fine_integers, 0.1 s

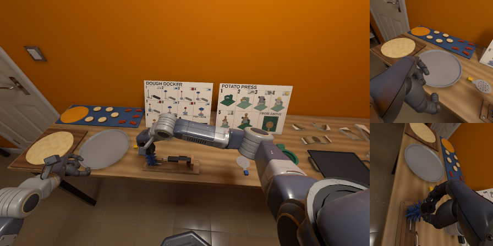R 501 72 146, 0 0 -100, 66 75 0, 22, tips 14 28 124, 24 65 125, 6 65 125, -10 41 57, -22 41 52. L 465 314 170, 37 -49 -79, -81 -59 -1, 29, tips 16 -16 107, 16 -77 107, 6 -44 74, -10 -40 66, -22 -39 60. Base. Head -12 46. Camera 112 -16 695, 68 -15 -72, -21 -98 0
50091,7242,14616,11059,29392,8,2222,1397,2781,12405,2419,6478,12536,615,6528,12477,-974,4114,5747,-2168,4099,5238,46501,31438,16994,24286,-12419,8368,2943,1612,-1609,10703,1611,-7748,10745,624,-4356,7392,-974,-4006,6597,-2160,-3901,5953,0,0,0,-2125,7977

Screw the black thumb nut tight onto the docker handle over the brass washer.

50101,7280,14559,16652,26624,-8,758,1688,3595,12255,2312,5939,12396,613,6279,12366,-977,4158,5663,-2157,4163,5128,46501,31434,17001,24291,-12419,8368,2933,1602,-1616,10714,1611,-7734,10740,626,-4390,7314,-977,-3998,6597,-2117,-3936,5937,-2,-19,-2,-2122,7977
